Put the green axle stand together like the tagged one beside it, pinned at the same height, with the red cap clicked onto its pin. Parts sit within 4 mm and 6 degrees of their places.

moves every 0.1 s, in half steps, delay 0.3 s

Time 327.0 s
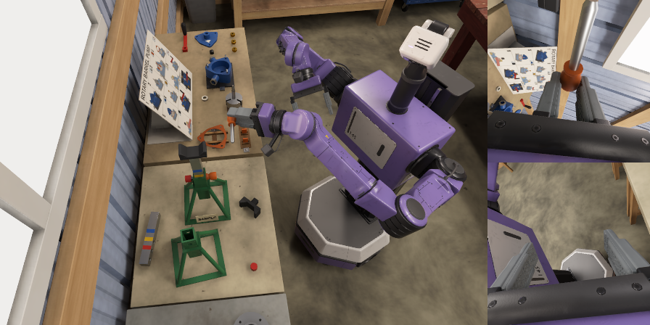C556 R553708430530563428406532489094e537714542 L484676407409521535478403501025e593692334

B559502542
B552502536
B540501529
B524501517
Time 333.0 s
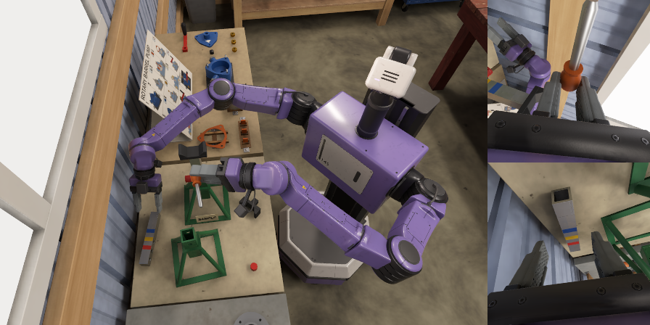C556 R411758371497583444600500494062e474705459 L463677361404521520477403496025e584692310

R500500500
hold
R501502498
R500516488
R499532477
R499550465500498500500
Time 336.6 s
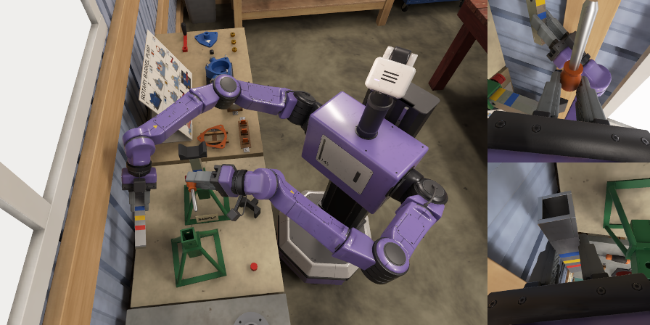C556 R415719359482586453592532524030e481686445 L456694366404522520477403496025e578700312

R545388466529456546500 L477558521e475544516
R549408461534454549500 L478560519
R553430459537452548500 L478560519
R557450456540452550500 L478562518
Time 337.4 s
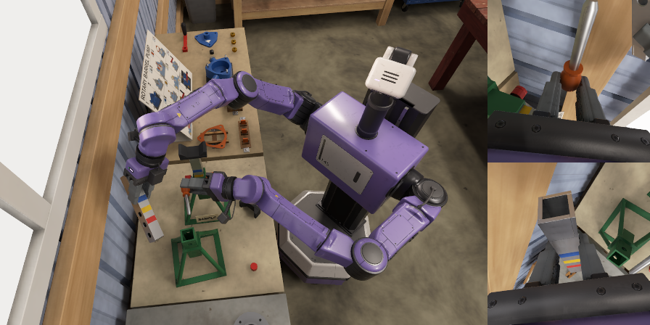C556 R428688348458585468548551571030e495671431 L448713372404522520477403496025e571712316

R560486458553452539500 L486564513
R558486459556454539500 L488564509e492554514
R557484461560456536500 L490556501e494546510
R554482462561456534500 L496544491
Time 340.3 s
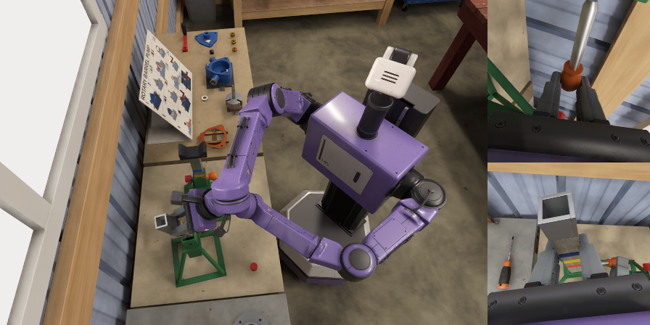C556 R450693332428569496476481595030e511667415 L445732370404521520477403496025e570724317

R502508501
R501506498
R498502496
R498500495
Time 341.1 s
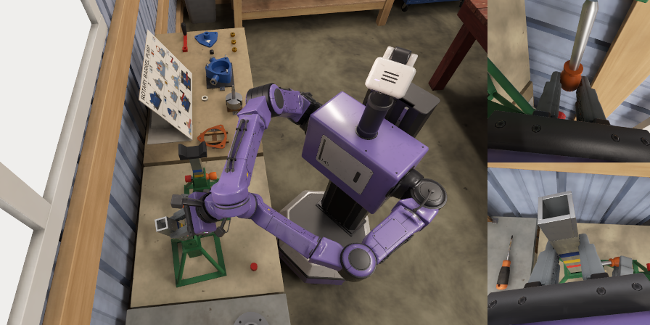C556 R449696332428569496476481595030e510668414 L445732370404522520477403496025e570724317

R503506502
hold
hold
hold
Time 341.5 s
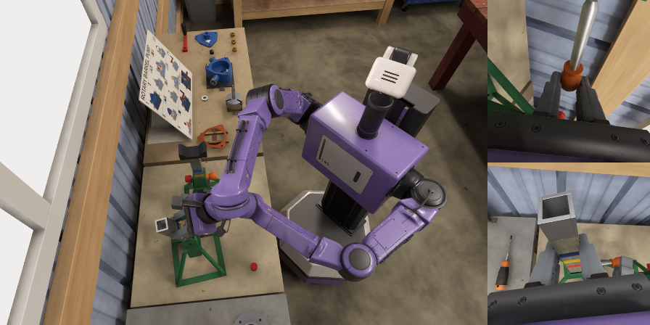C556 R449697332428569496476480595030e510668414 L445732370404521520477403496025e570724317

hold
R508500509488500509500
R516504521478500515500 L503498499
R520510530470500520500e490454579 L502498497
R523518532469500519500e491460577 L502498497
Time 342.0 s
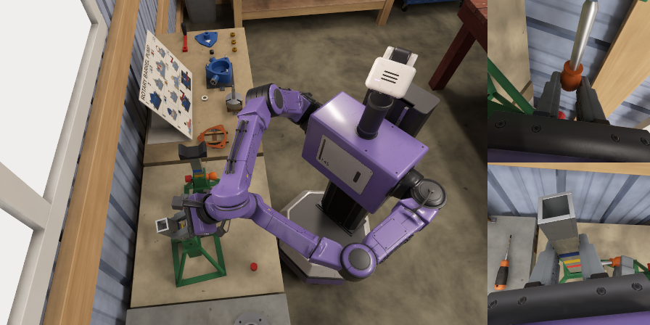C556 R449698332428569496477481595030e510668415 L445732370404521520477403496025e570724317

R522528526473500515500e495470562 L502498492501500503500
R519536522479500513500 L505498491
R514548515483500509500 L505498491
R510558510 L504498493
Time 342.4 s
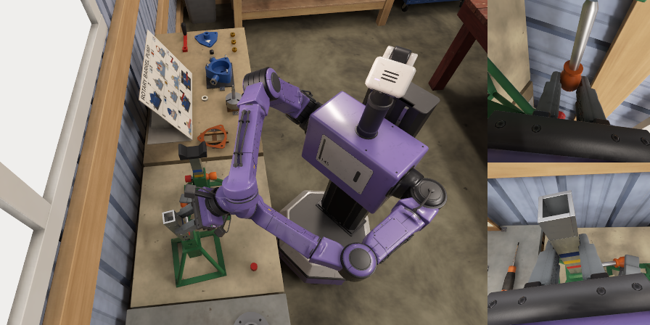C556 R452700336421560486478494597030e508662427 L445732369404521520477403496025e571724317

R506564506
R503562502 L502500497
R503546502
L503498499
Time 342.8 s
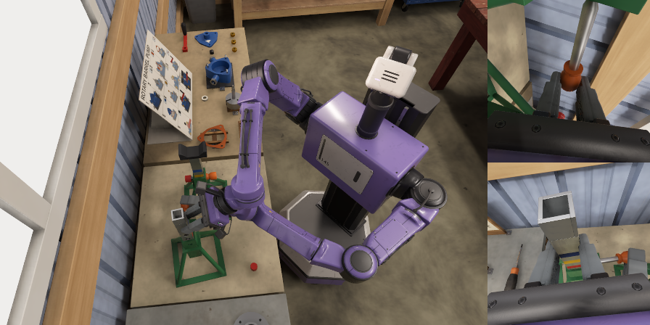C556 R454708338419555482478500597030e507661430 L445732368404520520478402496025e571724316

R503508502499500502500
hold
hold
hold
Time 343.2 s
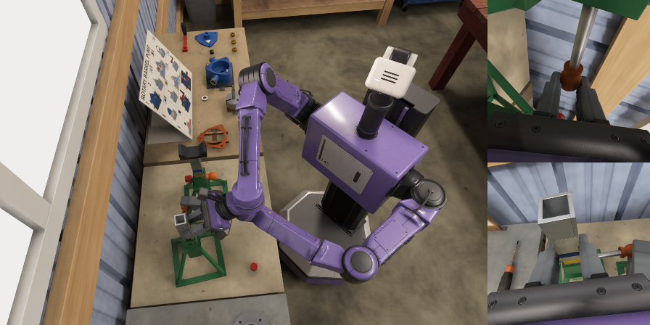C556 R454715338419555482478500598030e505662429 L445732368404520520478402496025e571724316

hold
R503494499 L502498497
L502498492500502500500
L503498486
L504500484
L504500484
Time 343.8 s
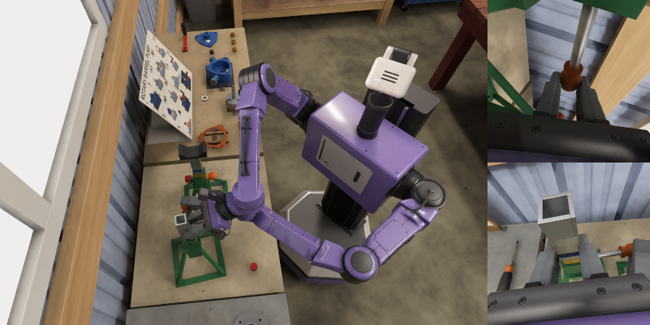C556 R454715338419555482478500598030e505662429 L445732368404520520478402496025e572724316

L504500484
L506498485
L506498485
L504498484
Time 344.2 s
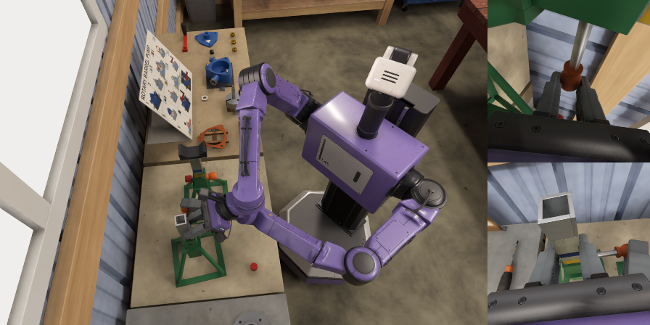C556 R454715338419555482478500598030e505662429 L446732365404520520478402496025e573723314

L504498484
L504498484
L504498484
L506498485
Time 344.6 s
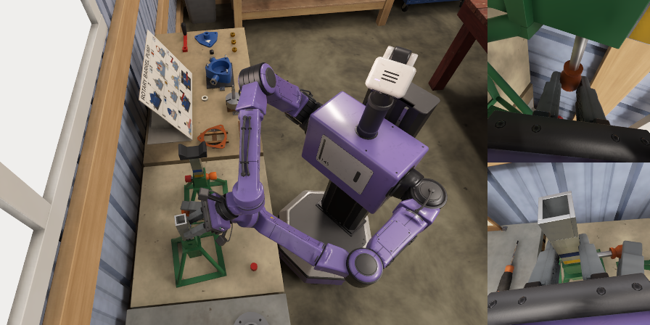C556 R454715338419555482478500598030e505662429 L446732363404520521478402496025e574723313

L506498485
L506498485
L506498485
L504500484
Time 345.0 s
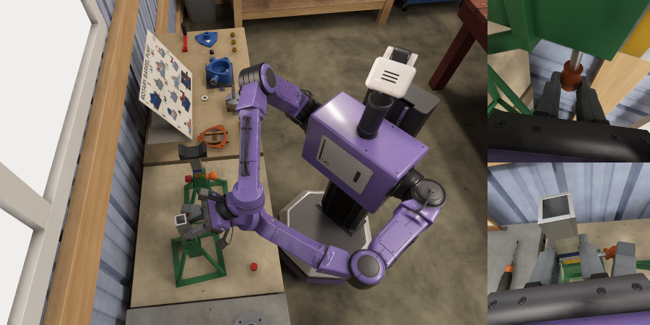C556 R454715338419555482478500598030e505662429 L447732360404520520478402496025e575722312

L504500484
L504500484
L506498485
L506498485
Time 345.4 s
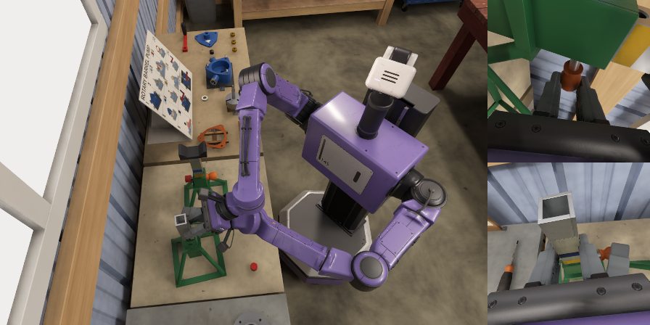C556 R454715338419555482478500598030e505662429 L448732358404520521478402496025e576721311

L504498484
L504498484
L504498484
L504498484
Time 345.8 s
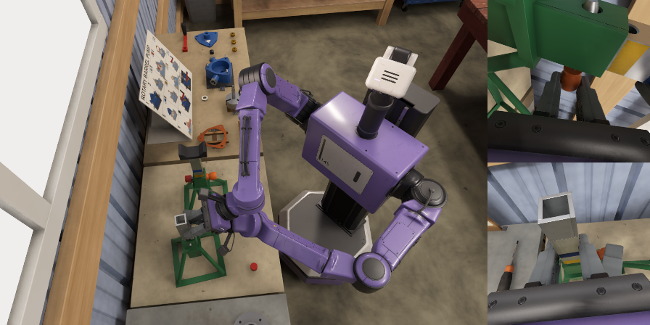C556 R454715338419555482478500598030e505662429 L448732356404520521478402496025e577721309

L506498485
L505498487
L503498490
hold
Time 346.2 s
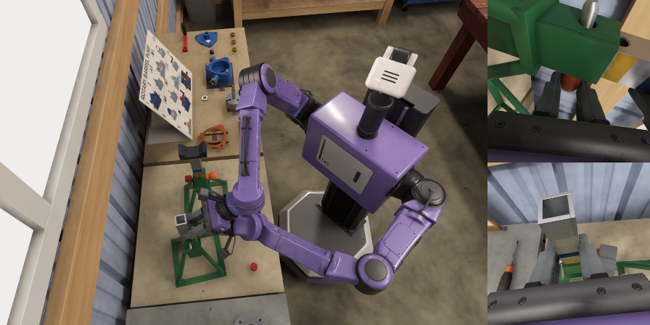C556 R454715338419555482478500598030e505662429 L449732353404520521478402496025e579720308

hold
hold
R502500501500500500524 L503500499500500500510
L503500499500500500506
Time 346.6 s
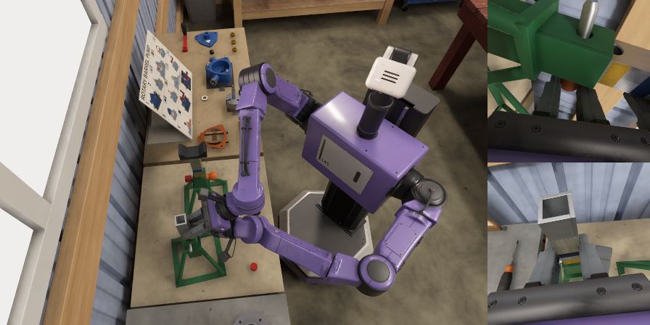C556 R454715338419555482478500598030e505662429 L449732352404520521478402496025e579720308

hold
hold
R503498502 L502500501
R518488505 L507498499
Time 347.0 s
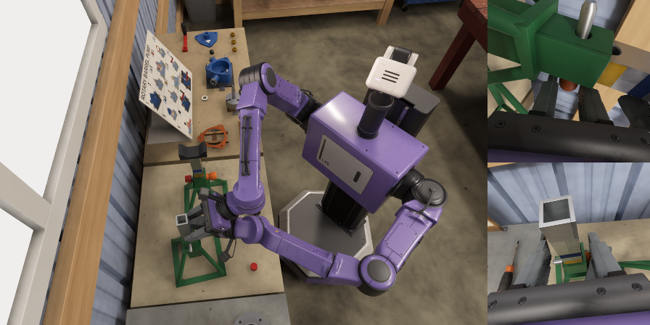C556 R454714338419555482478500598054e505662429 L449732352404520521478402496031e579720308

R541468509 L521494496
R566442517 L536490493498500499500
R562414521498498499500 L554488489497498498500
R526388524 L571484485494498499500
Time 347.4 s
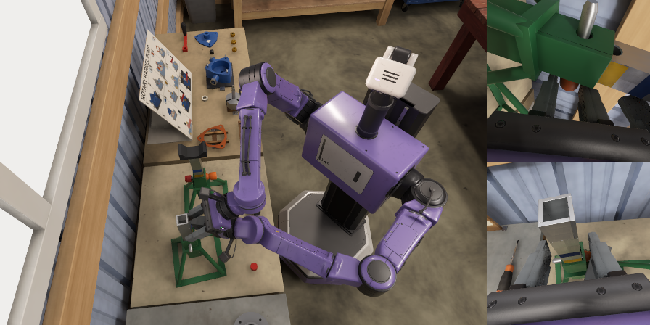C556 R456713339419555482478500598054e506661430 L450732351404521521478402496031e580720307

R478368522496496495500 L581486484488496498500
R440362521496494495500 L582494482477494496500
R418360518495494493500e490498529 L575506485466492495500e552482470
R411362519494492494500e493500517 L567516487458492492500e540480479
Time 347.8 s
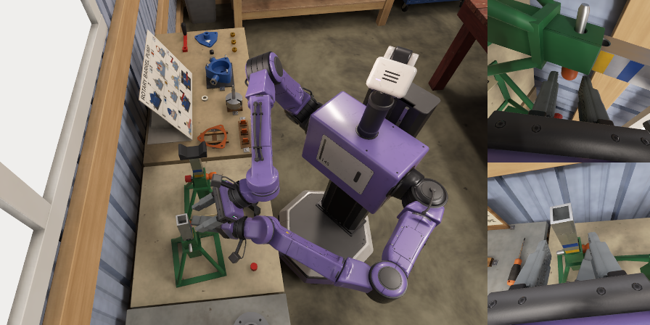C556 R462701342419555480477501597054e510657434 L458730350404521519478403497031e585719303

R406364520491490492500e480510511 L560524491453490490500
R404372524488484489500 L558528491452492487500
R403384530484476484500 L555530492452492487500
R404402540477468476500 L555534492453492485500
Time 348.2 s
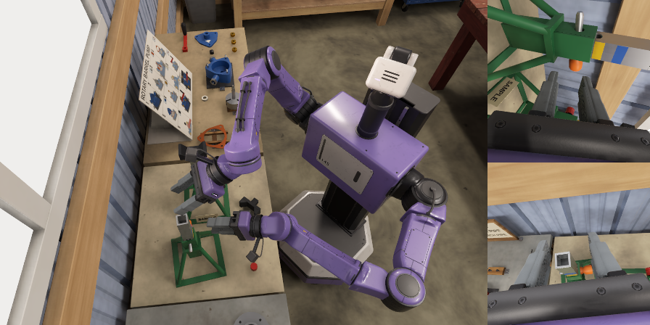C556 R449677345422558475473505596054e509657440 L470732347404528510474405516031e594716297

R414428546471460470500 L557534493453492485500
R428460551466452462500 L559534494454494483500
R445496552464448459500 L561536493455494482500
R465530549463446456500 L561536493455496482500e509474500
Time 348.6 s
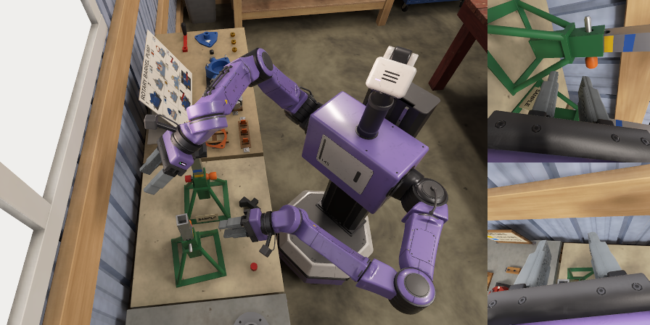C556 R435661350434563459461518590054e501661442 L479736346407535498466414537031e597711296

R486562545463446456500 L564538493456496480500e510480499
R505586540466448455500 L564538493456496480500
R517604535467450456500 L566536494457496478500
R529616530471452458500 L566536494458498476500
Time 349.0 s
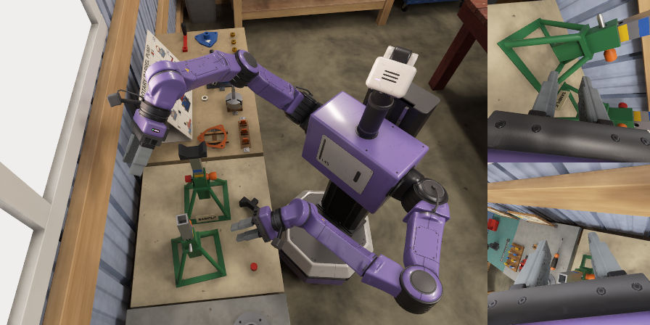C556 R428663357464565433446544571054e490671452 L488742345410542486458428555031e599707296

R535626527472452461500 L564536493459498475500
R541632525473454462500 L564536493459498475500
R544638523475456463500 L564536493460498473500e489476512
R545640521477458464500 L563534494458500472500e486478513
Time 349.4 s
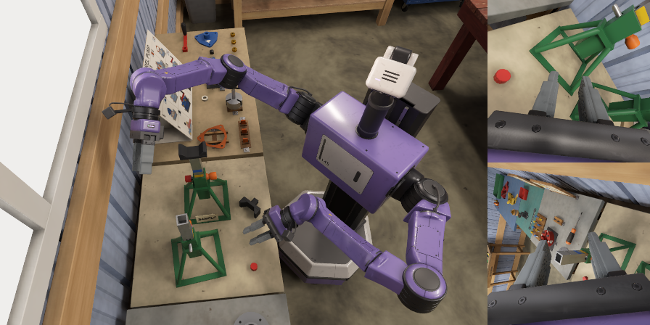C556 R431679362497556417442567547054e481685465 L499747344416548475450447569031e600703297

R548642520480458463500 L563536494459500470500
R549640519481458464500 L561534493460500468500
R549640519481458464500 L556538490463500468500
R549638519480458466500 L543540485467502470500
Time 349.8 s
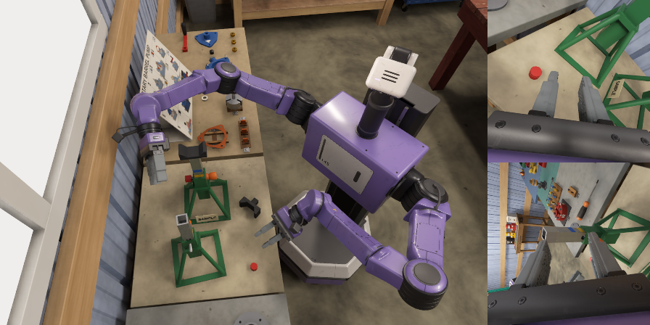C556 R436697365522544413447580528054e478697472 L507752343422552465444468577031e599700298

R547630510480458466500 L523544479473502475500e480498511
R546614492481460469500 L497542473484500484500e484514505
R541586473484466472500 L481538473
R532554456490476481500 L476528477
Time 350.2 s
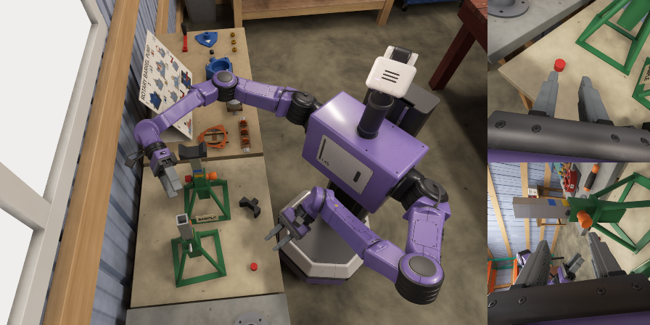C556 R444719368548529417459591508054e476708474 L515758341430556455442492581031e596696300

R522526457 L481518485
R513508468498494496500 L491508492
hold
hold
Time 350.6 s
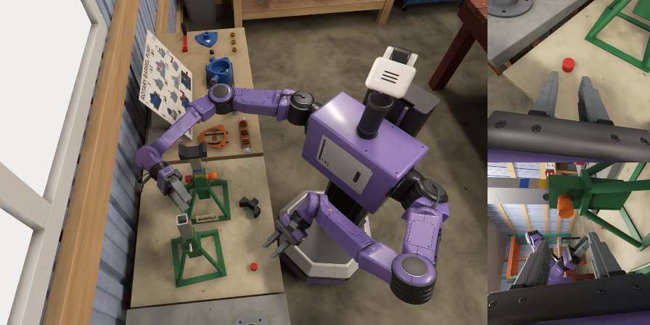C556 R449732363565514426473596495054e473717463 L513764337434557452441500581031e594699301

hold
hold
hold
L495504497500500500523
L491508492
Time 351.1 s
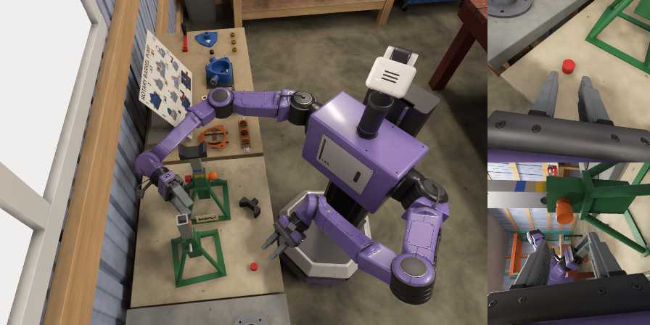C556 R450733361566514426473596494054e473717461 L512764337434557452441500581031e594699301

L484514488
L478518483
L471522479
L465528476498502499500e492522498
L462530474
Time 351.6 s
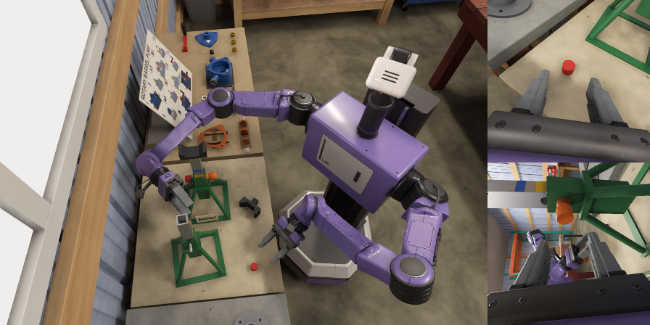C556 R450733361566514426473596494054e473717461 L511766336434557452441500581054e593700301

L463534472
L466530474
L471526479
L477518484
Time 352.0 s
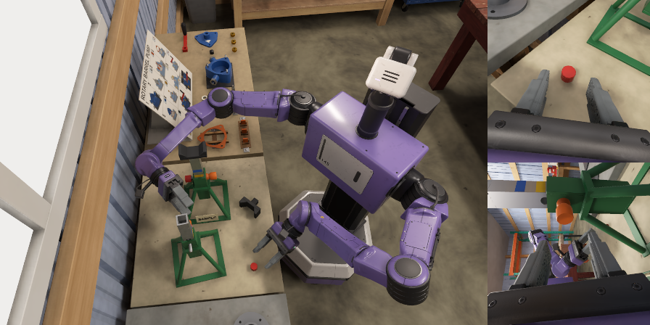C556 R450733361566514426473596494054e473717461 L505770332434558452442501581054e591703301

L484512488
hold
hold
L500502500
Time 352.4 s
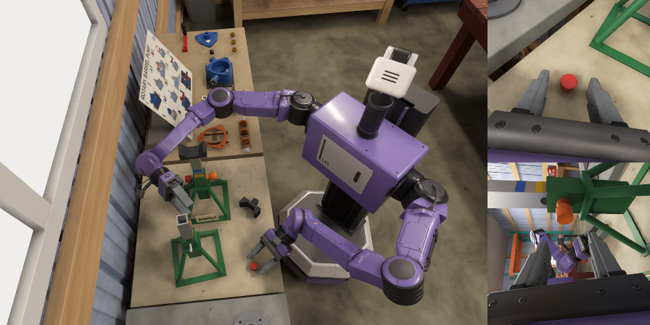C556 R450733361566514426473596494054e473717461 L501774329434557452442501581054e590705301

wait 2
L500500500
hold
L498500499
hold
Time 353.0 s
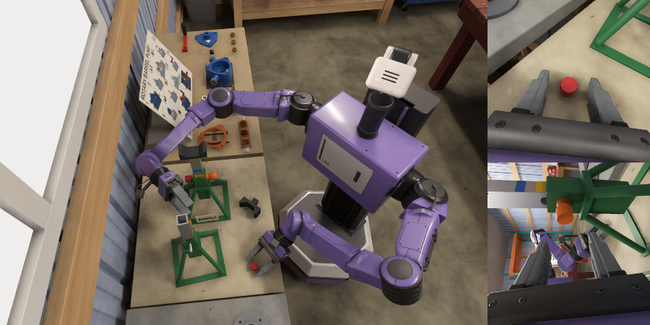C556 R450733361566514426473596494054e473717461 L500774328433557452442501582054e590705301

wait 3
L500500500500500500460
L500500500500500500460
L500500500500500500460
L500500500500500500477
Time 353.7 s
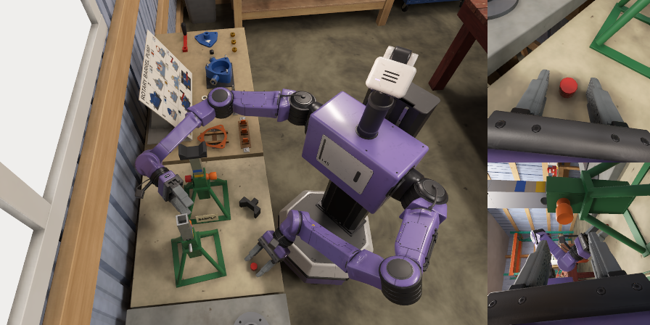C556 R450733361566514426473596494054e473717461 L500774328433557452442501582054e590705301

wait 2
L502492501
L505478503502500501500e509494496
L506452506505500503500e521482491
L508422509513498505500e535470487
L499408506526498510500
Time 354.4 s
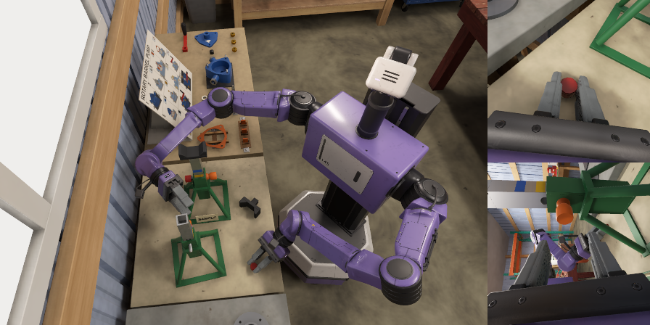C556 R450733361566514426473596494054e473717461 L500774328433557452442501582023e590705301

L481414501544496516500
L459430491560496520500
L443446484571496522500e545518477
L432452478574494519500e538526478
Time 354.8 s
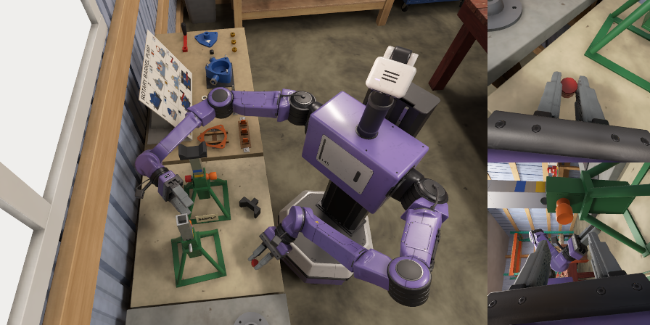C556 R450733361566514426473596494054e473717461 L500764329432559456442492581023e596701299

L427454475573494516500
L423454473575494513500
L419452473575494510500
L417452472575492506500
